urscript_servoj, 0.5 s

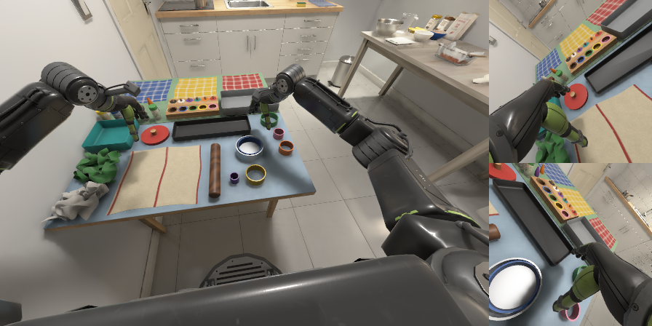R joints 70 31 -59 76 59 -69 15, 634 -148 98, -1 1 -100, 91 41 -1, 96, tips 15 -14 122, 21 108 123, 4 108 124, -13 109 120, -28 106 101. L joints 79 53 -68 94 61 -75 39, 583 281 153, -1 0 -100, -100 0 1, 96, tips 15 12 123, 21 -106 124, 4 -106 125, -13 -107 122, -28 -104 102. Torso joints 337. Base. Camera 97 -10 518, 60 -9 -79, -14 -99 0
servoj([1.2236, 0.5393, -1.0360, 1.3344, 1.0380, -1.1991, 0.2580]) # right
rq_move(0) # right
set_thumb([0.015, -0.014, 0.122]) # right
set_index([0.021, 0.108, 0.123]) # right
set_middle([0.004, 0.108, 0.124]) # right
set_ring([-0.013, 0.109, 0.120]) # right
set_little([-0.028, 0.106, 0.101]) # right
servoj([1.3754, 0.9238, -1.1801, 1.6439, 1.0675, -1.3076, 0.6881]) # left
rq_move(0) # left
set_thumb([0.015, 0.012, 0.123]) # left
set_index([0.021, -0.106, 0.124]) # left
set_middle([0.004, -0.106, 0.125]) # left
set_ring([-0.013, -0.107, 0.122]) # left
set_little([-0.028, -0.104, 0.102]) # left
set_torso([0.337])
set_base([0.000, 0.000, 0.0000])

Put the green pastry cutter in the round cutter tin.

servoj([1.3021, 0.4188, -1.0346, 0.9799, 0.9209, -1.1549, 0.3323]) # right
servoj([1.3755, 0.9246, -1.1799, 1.6448, 1.0678, -1.3078, 0.6884]) # left
set_base([0.000, 0.000, -0.0002])
